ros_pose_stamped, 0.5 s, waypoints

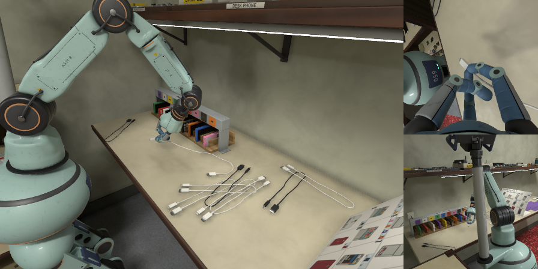R 366 -29 76, -34 51 -79, 47 -63 -62, 11, tips 0 29 102, 7 -3 142, -3 -3 141. Base. Camera 2 -806 536, 54 70 -46, 80 -60 1
pose: {position: {x: 0.3665, y: -0.0286, z: 0.0763}, orientation: {x: -0.899, y: -0.292, z: 0.087, w: 0.314}}
gripper: {position: 0.0112}
thumb: {thumb_x: 0.0000, thumb_y: 0.0288, thumb_z: 0.1020}
index: {index_x: 0.0072, index_y: -0.0028, index_z: 0.1421}
middle: {middle_x: -0.0034, middle_y: -0.0029, middle_z: 0.1405}
base: {forward: 0.0000, left: 0.0000, turn_left: 0.000}

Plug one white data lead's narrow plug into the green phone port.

pose: {position: {x: 0.3412, y: 0.1036, z: 0.1063}, orientation: {x: -0.939, y: -0.278, z: -0.042, w: 0.198}}
gripper: {position: 0.0170}
thumb: {thumb_x: 0.0000, thumb_y: 0.0287, thumb_z: 0.1021}
index: {index_x: -0.0074, index_y: -0.0042, index_z: 0.1342}
middle: {middle_x: 0.0113, middle_y: -0.0060, middle_z: 0.1309}
base: {forward: 0.0000, left: -0.0001, turn_left: 0.000}
